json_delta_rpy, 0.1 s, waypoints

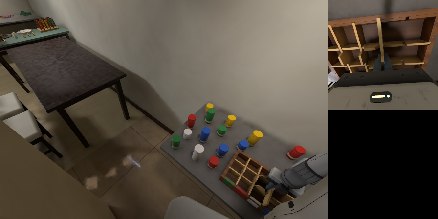R 386 -175 57, 2 5 -100, -31 -95 -5, 5. Base. Camera -3 184 773, 64 30 -71, 42 -91 0

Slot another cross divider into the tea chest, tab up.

{"arm": {"position": {"x": 1.0, "y": 1.2, "z": -1.9}, "rotation": {"roll": -2.5, "pitch": 0.6, "yaw": -0.1}, "grip": 0.00}, "base": {"forward": 0.9, "left": 0.0, "turn_left": 0.0}}
